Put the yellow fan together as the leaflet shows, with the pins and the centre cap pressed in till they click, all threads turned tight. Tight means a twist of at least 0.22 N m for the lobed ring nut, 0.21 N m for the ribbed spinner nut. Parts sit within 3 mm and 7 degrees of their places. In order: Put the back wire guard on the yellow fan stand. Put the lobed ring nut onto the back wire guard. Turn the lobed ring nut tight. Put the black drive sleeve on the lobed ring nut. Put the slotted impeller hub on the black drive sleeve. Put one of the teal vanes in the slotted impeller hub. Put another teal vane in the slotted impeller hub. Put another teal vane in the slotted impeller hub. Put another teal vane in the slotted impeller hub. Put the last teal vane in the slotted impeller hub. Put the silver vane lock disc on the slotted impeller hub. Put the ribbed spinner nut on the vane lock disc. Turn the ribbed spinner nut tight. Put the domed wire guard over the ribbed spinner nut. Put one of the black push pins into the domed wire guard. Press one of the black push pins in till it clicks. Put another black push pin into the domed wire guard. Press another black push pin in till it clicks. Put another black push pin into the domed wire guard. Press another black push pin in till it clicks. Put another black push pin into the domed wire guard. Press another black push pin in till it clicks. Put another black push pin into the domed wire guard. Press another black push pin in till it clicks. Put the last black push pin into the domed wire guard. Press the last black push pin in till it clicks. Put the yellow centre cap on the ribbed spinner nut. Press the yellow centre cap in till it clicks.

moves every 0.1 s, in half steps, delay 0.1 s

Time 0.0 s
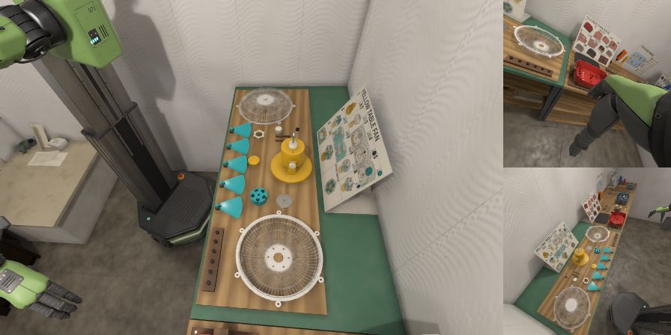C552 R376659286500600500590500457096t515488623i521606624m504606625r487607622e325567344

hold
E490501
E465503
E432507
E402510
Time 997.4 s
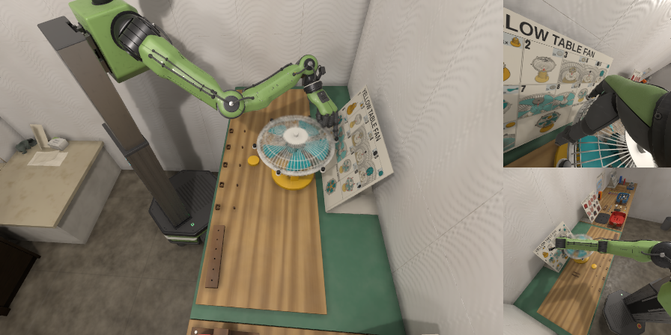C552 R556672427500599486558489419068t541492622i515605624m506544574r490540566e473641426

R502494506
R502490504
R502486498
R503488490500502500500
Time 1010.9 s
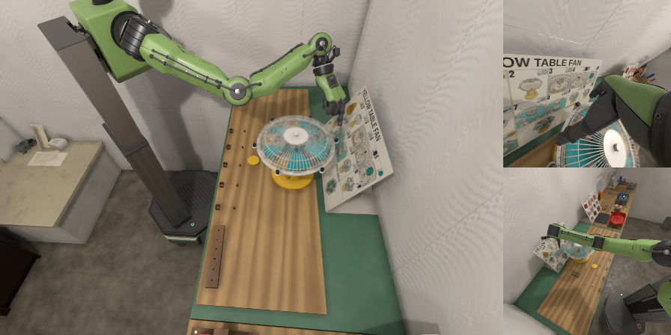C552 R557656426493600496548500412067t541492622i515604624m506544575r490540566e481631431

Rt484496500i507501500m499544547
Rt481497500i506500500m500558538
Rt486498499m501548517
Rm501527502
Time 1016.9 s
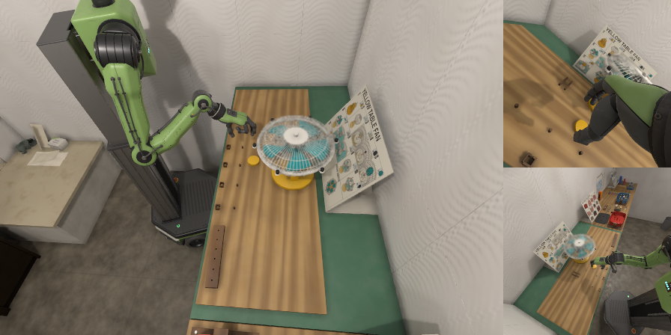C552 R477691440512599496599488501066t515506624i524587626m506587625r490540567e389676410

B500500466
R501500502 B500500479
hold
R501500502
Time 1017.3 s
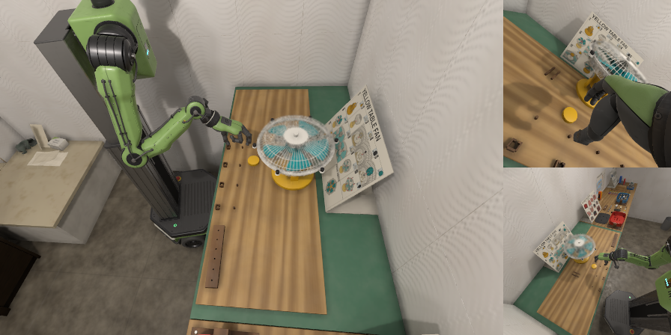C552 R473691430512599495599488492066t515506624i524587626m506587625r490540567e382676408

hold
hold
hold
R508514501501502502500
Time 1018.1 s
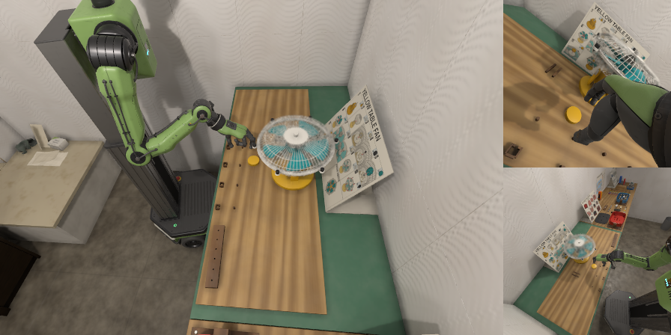C552 R477697431507600497599493490066t515506624i524587626m506587625r490540567e384677411

R525556497504506509500
R520546498503504508500
R517534500502504506500
R509518499
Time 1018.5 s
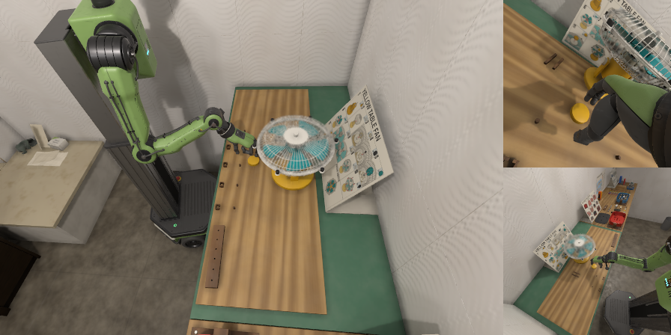C552 R482709430500600500599499485066t515506624i524587626m506587625r490540567e388678414

R502506499
hold
R500500500
hold
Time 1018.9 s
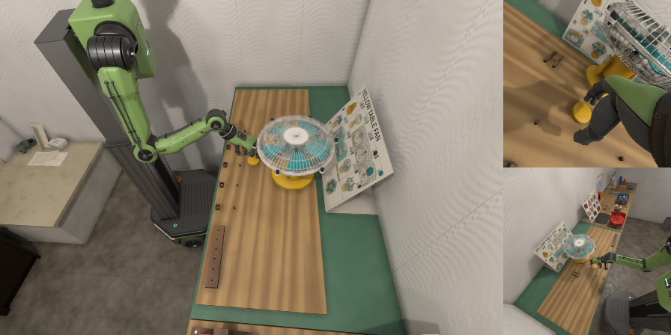C552 R482710430500600500599500485066t515506624i524587626m506587625r490540567e389679415

R504498499
R506498498
R504498499502502499500
hold
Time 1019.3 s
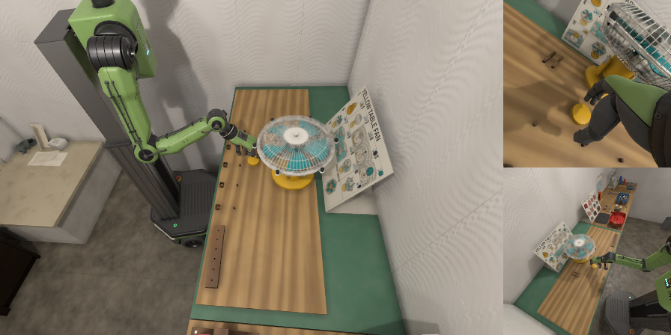C552 R483710430500600500599500485066t515506624i524587626m506587625r490540567e390679415

R500500500500500500500
R500500500
hold
R502500499
R511512495
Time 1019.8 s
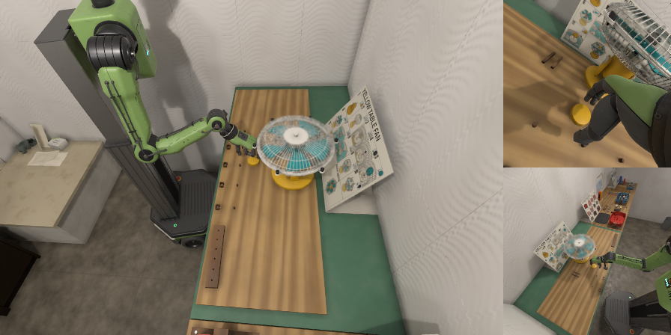C552 R483710430500600500599500484066t515506624i524587626m506587625r490540567e390679415

R521524492500502500500
R521528492
R515528494
R505526497
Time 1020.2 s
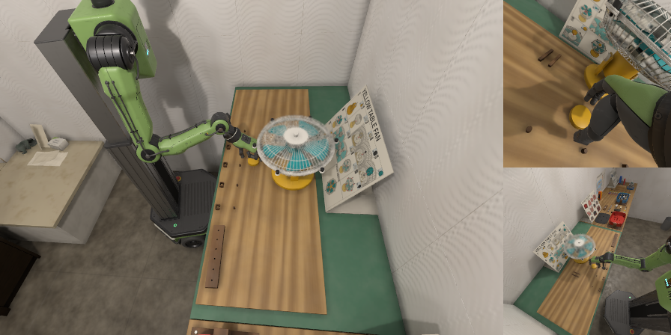C552 R487714429500600500599500483066t515506624i524587626m506587625r490540567e392679415

R500520500
R500512500
hold
hold
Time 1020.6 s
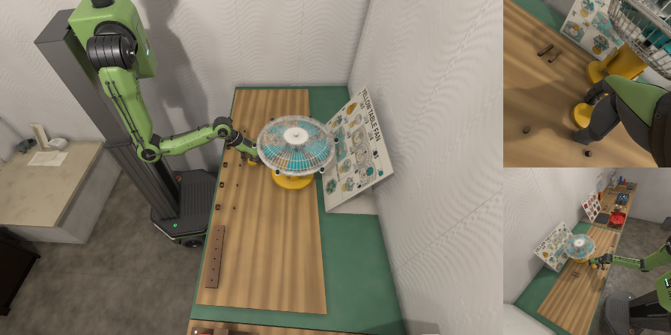C552 R488718429500600500599500483066t515506624i524587626m506587625r490540567e392679416

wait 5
Rt500505500i500496500m500495500
hold
Ri500496500
Rt500504500i500495500m500495500
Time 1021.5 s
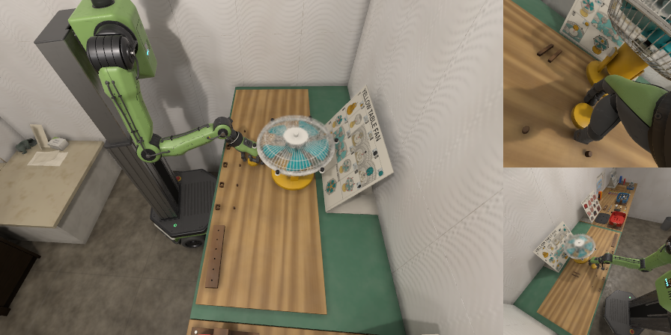C552 R488718428500600500599500483062t515508624i524585626m506585625r490540567e392679416

Rt500504500i500495500m500495500
Rt500504500i500495500m500495500
Rt500504500i500495500m500495500
Rt500504500i500495500m500495500
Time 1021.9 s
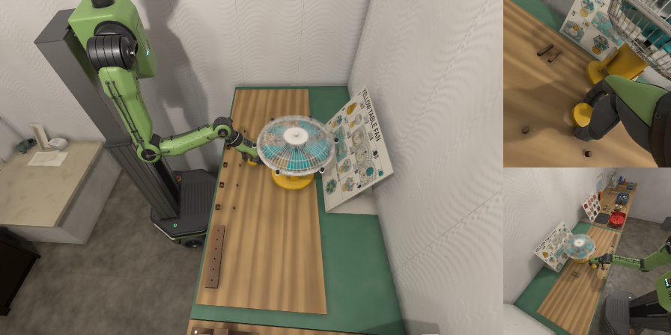C552 R488718428500600500599500483051t515513624i524580626m506579625r490540567e392679416

R500502500t500499500i500494500m500495500
Rt500501500i500499500m500499500
Rt500510499i499496499m500497499r500500498
Rt501520497i499493499m500494498r500500497
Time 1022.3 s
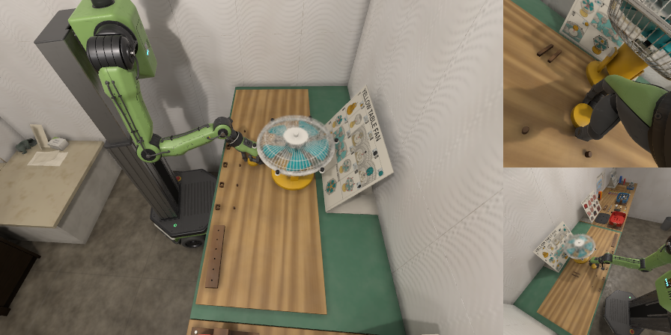C552 R488718428500600500599500483048t515513625i524576626m506575625r490540567e392679416

Rt501524495i499490498m500491497
Rr500500497
Rt502522496i499488498m500488497r500500497
hold
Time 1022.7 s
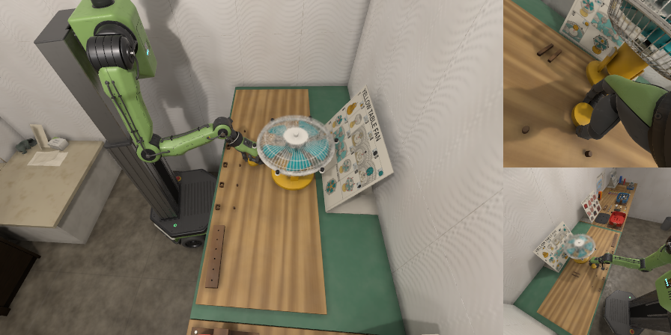C552 R488718428500600500599500483044t515517624i524576625m506576625r490540563e392679416

R500494500r500500497
R498484501
R494474502
R486468505t501523495r500501497
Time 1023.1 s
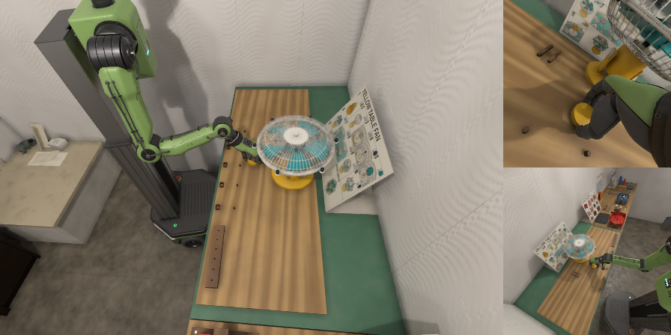C552 R488717428500600500599500483044t516516624i524576625m506575625r490540560e392679415

R481470508500498500500
R480474510
R486484508r500501499
R493494505
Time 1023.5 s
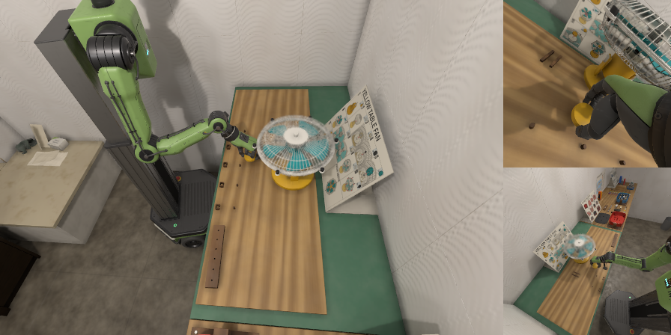C552 R485711429500600500599500484044t515516624i524576625m506575625r490541557e390679415

hold
hold
R499482508500498497500r500501499
R496462518499494496500
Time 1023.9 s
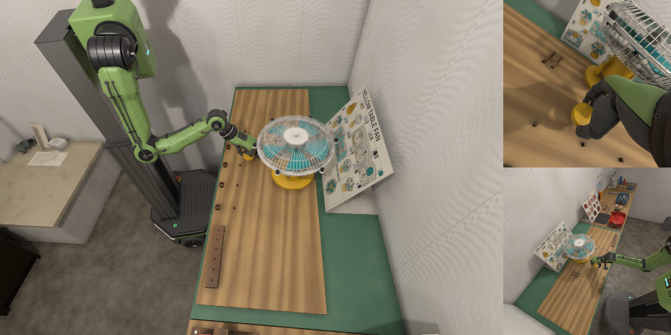C552 R483710430500600500599500484044t515516624i524576625m506575625r490542556e389679415

R493438527500492493500
R494420533500490490500
R502406533502490489500
R511400526501494487500
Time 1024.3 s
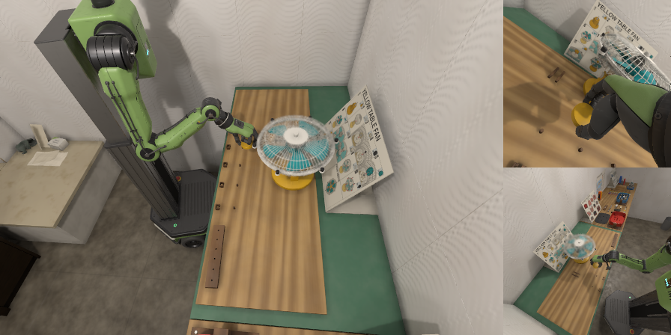C552 R482698435505600500599495490044t515516624i524576625m506575625r490543556e390679418

R523400518499496488500
R534400510499498488500
R545406497497504490500
R556412485497508492500
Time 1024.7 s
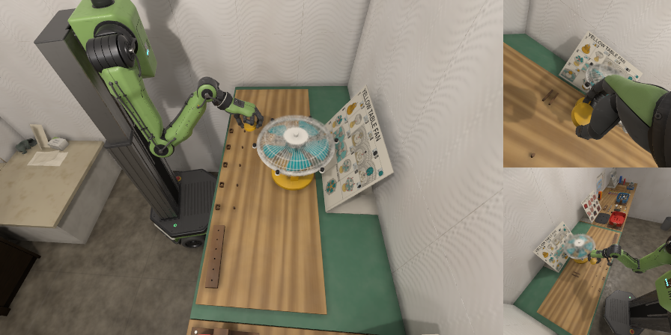C552 R488674439516599501599484493044t515516624i524576625m506575625r490543556e402679422

R565426471496512498500
R575438456497518502500
R580450447497522507500
R580456440500526510500
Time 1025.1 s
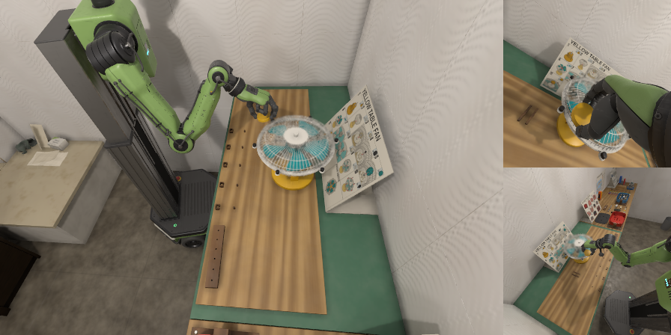C552 R503659432516599497597484483044t515516624i524576625m506575625r490543556e424672420

R579460436503528510500
R578466434505530511500
R574476435508530511500
R566490438509528509500
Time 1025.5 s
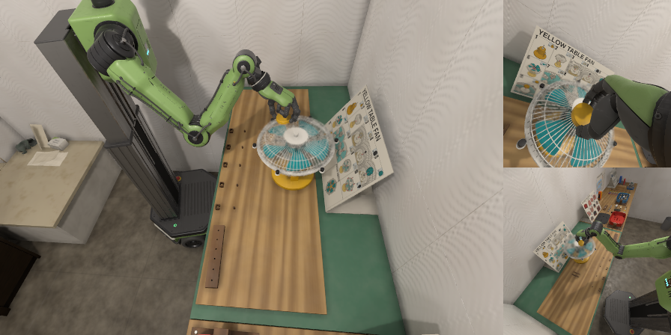C552 R518652421507600497593492465044t515517624i524576625m506575625r490543556e443659415

R545514453506520505500
R525534473502512503500
R509538489
R500532497
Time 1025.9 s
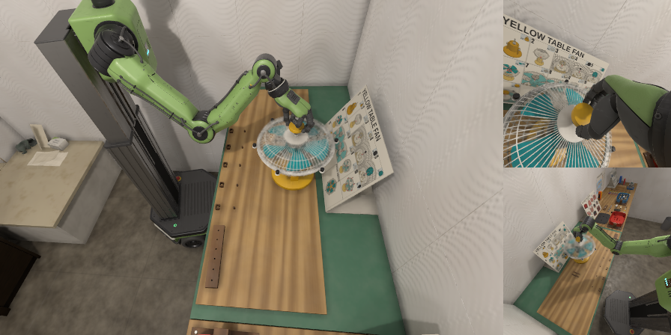C552 R528653411501600501587499451044t515517624i524576625m506575625r490543556e449652413

R498520501500500500500
hold
hold
hold
R500508503
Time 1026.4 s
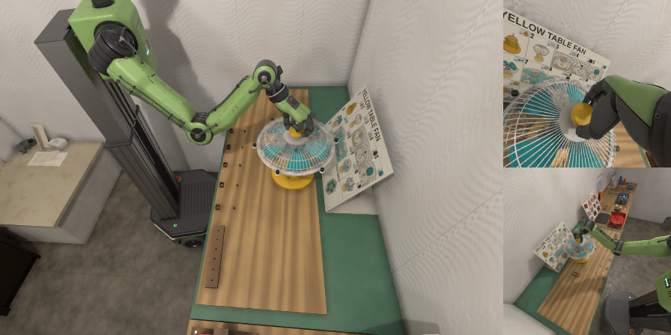C552 R528658411501600501587499451044t515517624i524576625m506575625r490543556e448653412

R500516503
R500518503502500499500
R500514503
R498510501
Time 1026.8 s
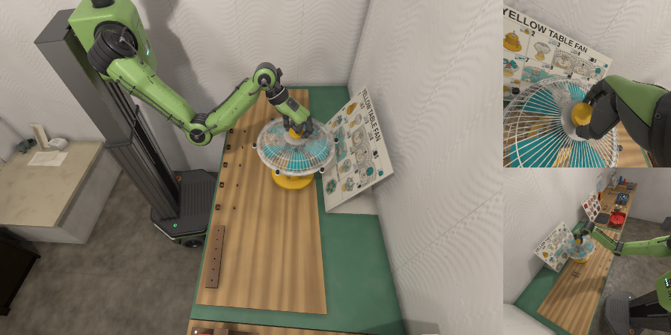C552 R528661411501600501587499451044t515517624i524576625m506575625r490543556e446655412

R498510501
hold
R500502500t503523495
hold
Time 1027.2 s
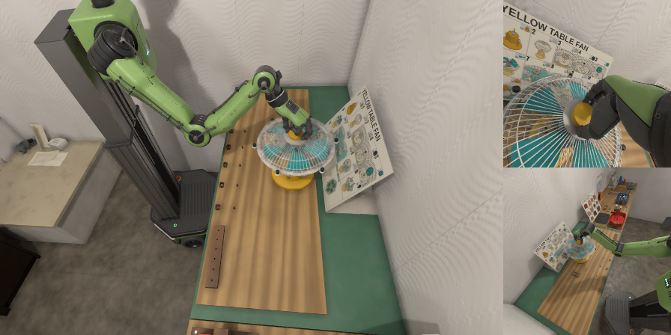C552 R528662411502600502587499451044t515517624i524576625m506575625r490543556e445656412

hold
Rt501511498i499494499m500494498
Rt499500500i500499500m500499500
Rt499499500i500501500m500502500
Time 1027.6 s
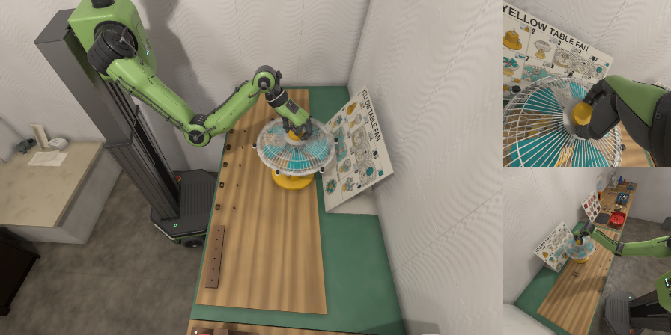C552 R528662411502600502587499451044t516516624i524576625m506575625r490543556e445656412

Rt499498500i500503500m500503500
Rt500497500i500504500m500504500
Rt500494500i500507500m500507500r500499502
Rt500495500i500505500r500498506
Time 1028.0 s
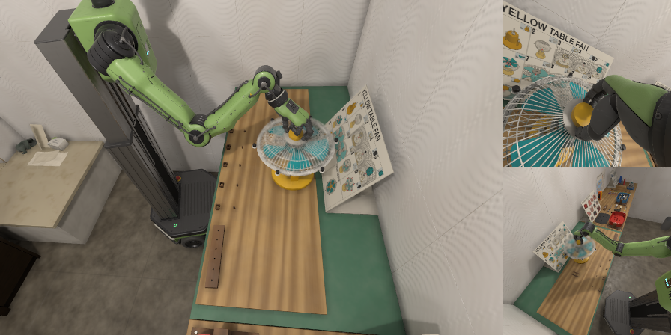C552 R528662411502600502587499451051t515513624i524579625m506579625r490543556e445656412

Rt500497500r500497507
Rr500498507
Rt500501500r500499505
R500490500499500498500
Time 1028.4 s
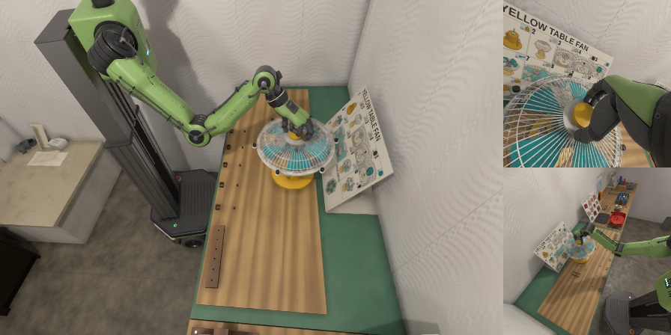C552 R528662411502600502587499451060t515509624i524584625m506584625r490540563e445656412

R498474501499500496500
R489468505498498494500
R470478514497494495500
R462490520496492498500
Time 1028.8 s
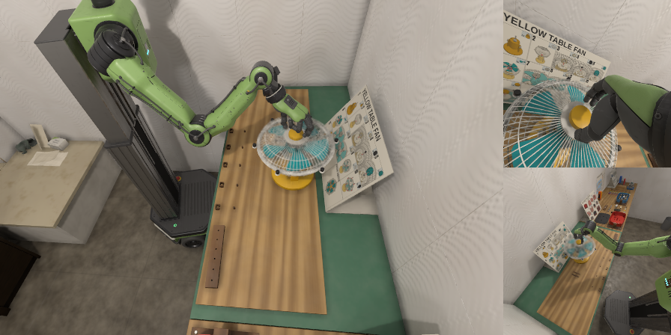C552 R527658412505600501587496451059t515510624i524584625m506584625r490540565e445655412

R462496520496492501500
R473502514
R490510507
R500520503
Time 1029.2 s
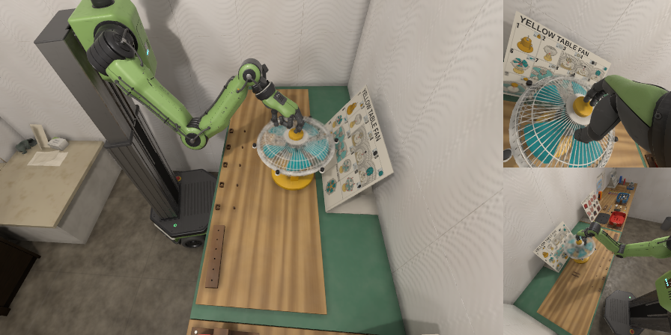C552 R520657415506600498589494456059t515510624i524584625m506584625r490540565e442659412

R500528500500498500500
R498530501
R497538500
R499544498i499499500
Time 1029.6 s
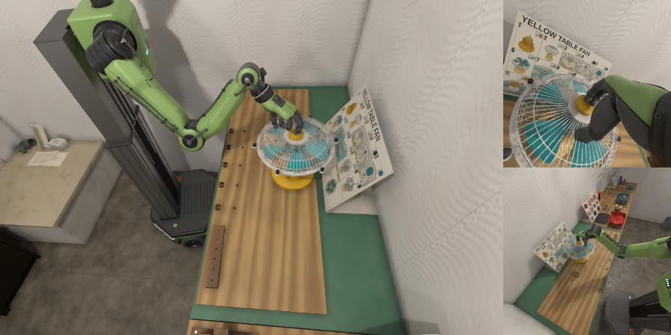C552 R520659415508600498590492457060t515510624i524585625m506584624r490540565e439660411

R502546499m500498502
R502546499
Ri499497501m500498503
R503532500
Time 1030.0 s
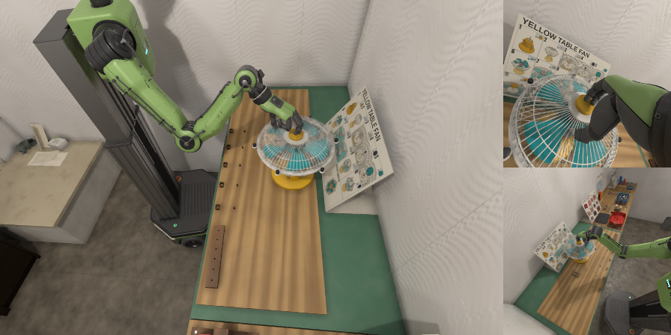C552 R519660415512599497590488458060t515510624i524585625m507585623r490540565e437662410

R506506501i498497501
R507486503505504514500i498496500m499497503
R505474504i499498500
R501468504i501501500
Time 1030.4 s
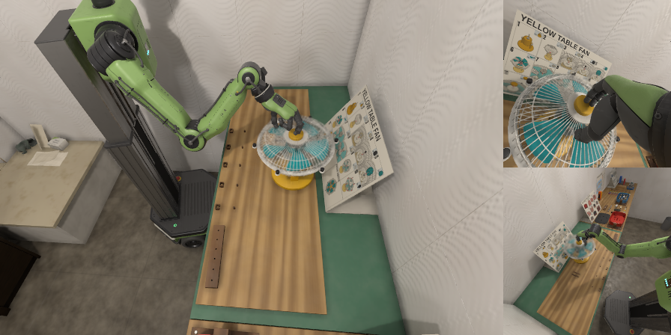C552 R520659415507600498590493456058t515510624i523583626m507583626r490540565e440660411

R498470504m500501499
R500480503
R503490500
R502498499m500501499
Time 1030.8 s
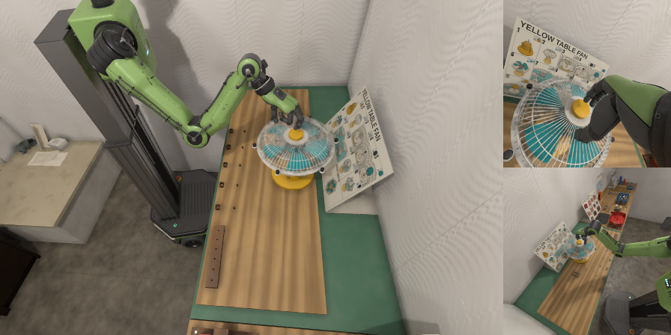C552 R520653415505600498589494456058t515510624i524583626m506583626r490540565e444657412

hold
hold
hold
hold
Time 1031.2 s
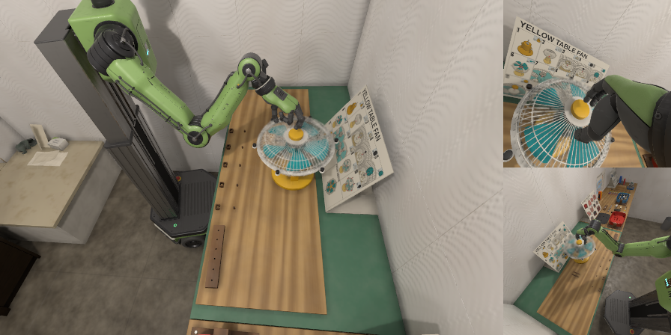C552 R520653415505600499589495456059t515510624i524583626m506584625r490540565e444657412

R490500500497496500500t500491500i500509500m500508500
R477498502493492497500t500483500i500517500m500517500
R461498504489488495500t500479499i500520499m500521500
R449498504485484493500
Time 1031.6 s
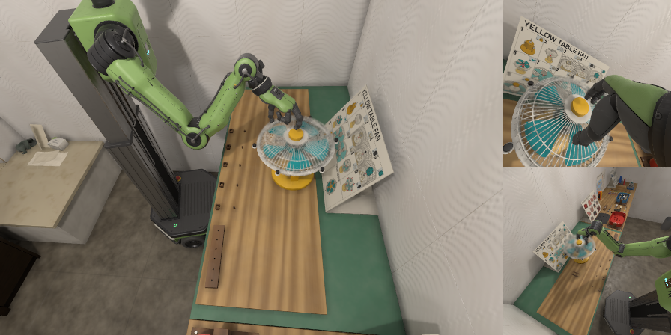C552 R517653415507600495591492459083t515498625i524596626m506596626r490540565e442658412

R440498506481480494500i500506499
R434496508479478495500
R429496507480480497500
R427496508480480497500
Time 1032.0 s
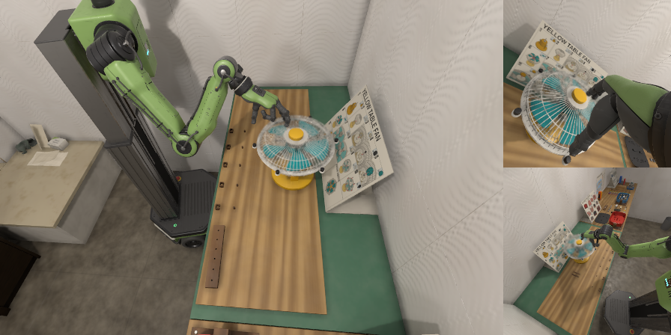C552 R504652416513598483595483475096t515488623i524604625m506606625r490540565e433663408

R430496508482480498500
R436498507484484502500
R452498505487488502500
R471498504491492501500
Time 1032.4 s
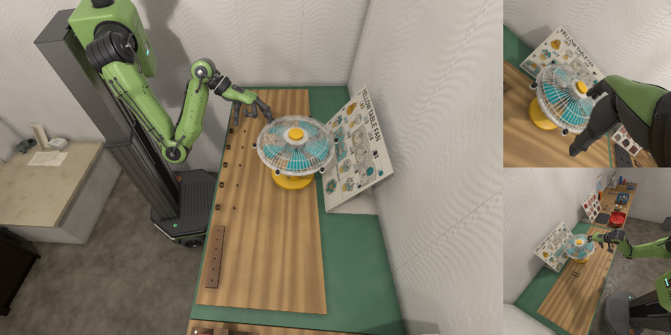C552 R489651417517595472597479490096t515488623i524604625m506606625r490540565e423667403

R487500502
R496500501
hold
hold
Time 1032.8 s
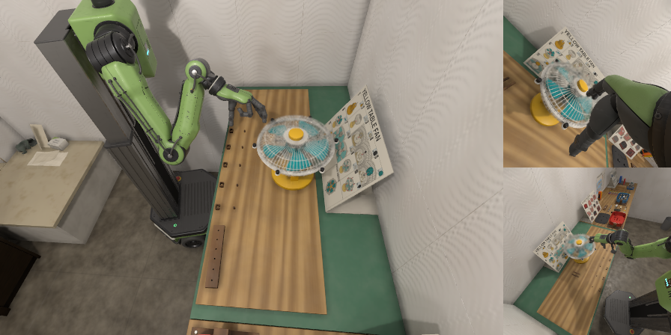C552 R487651417518594470598479493096t515488623i524604625m506606625r490540565e421668402

hold
hold
hold
hold
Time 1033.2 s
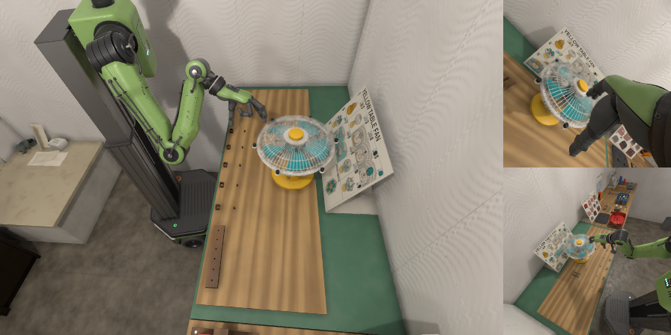C552 R487651417517594470598480493096t515488623i524604625m506606625r490540565e421668402

hold
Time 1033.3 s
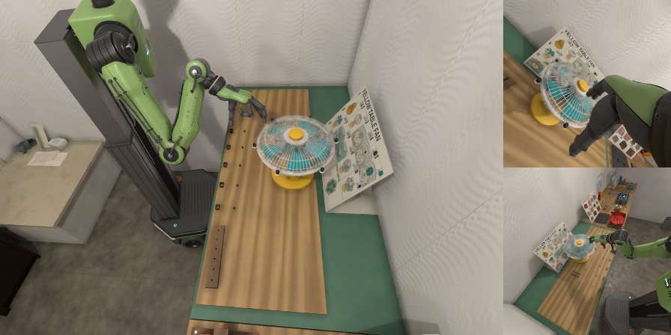C552 R487651417517594470598480493096t515488623i524604625m506606625r490540565e421668402

hold
hold
hold
hold
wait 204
done
